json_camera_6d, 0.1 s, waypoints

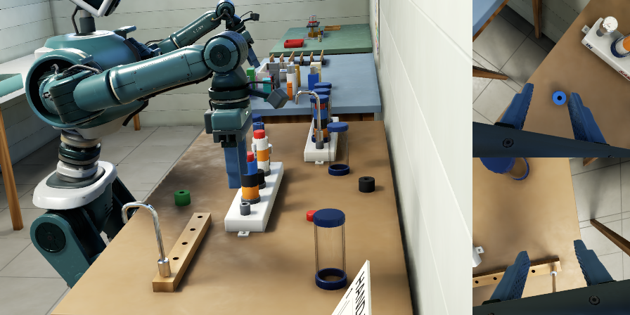R 3 28 1078, 10 95 30, -18 31 -93, 58. L 62 -328 2193, 47 80 37, 26 28 -93, 47. Base. Camera 588, -8 -95 -30
{"right": {"position": [0.003, 0.028, 1.078], "rotation": [0.980, -0.036, -0.198, -0.177, 0.315, -0.932], "gripper": 0.058}, "left": {"position": [0.062, -0.328, 2.193], "rotation": [0.845, -0.530, 0.078, 0.258, 0.276, -0.926], "gripper": 0.047}, "base": [0.000, 0.000, 0.000]}

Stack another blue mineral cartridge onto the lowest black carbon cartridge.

{"right": {"position": [0.003, 0.028, 1.078], "rotation": [0.978, -0.032, -0.204, -0.183, 0.320, -0.929], "gripper": 0.058}, "left": {"position": [0.062, -0.328, 2.193], "rotation": [0.845, -0.530, 0.078, 0.258, 0.275, -0.926], "gripper": 0.047}, "base": [0.003, -0.016, 0.000]}
